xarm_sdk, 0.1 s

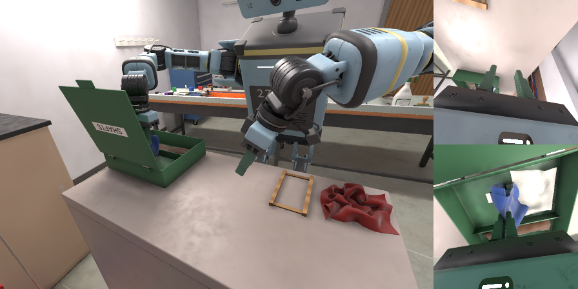R 484 -399 114, 0 -3 -100, 0 -100 3, 4. L 569 27 172, 0 -42 -91, 100 -1 0, 40. Base. Camera 943 169 420, -78 -45 -44, -48 88 -5
right.set_servo_cartesian([484.4, -399.2, 114.5, 178.3, 0.2, -0.2])
right.set_gripper_position(31)
left.set_servo_cartesian([569.5, 26.9, 171.7, 179.7, 24.8, 89.2])
left.set_gripper_position(309)
base.move(0.0, 0.0, 0.0)

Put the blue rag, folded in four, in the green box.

right.set_servo_cartesian([484.1, -387.4, 108.5, 177.7, 0.0, -0.2])
right.set_gripper_position(41)
left.set_servo_cartesian([569.3, 26.9, 171.8, 179.7, 24.8, 89.1])
base.move(0.0, -0.1, 0.0)
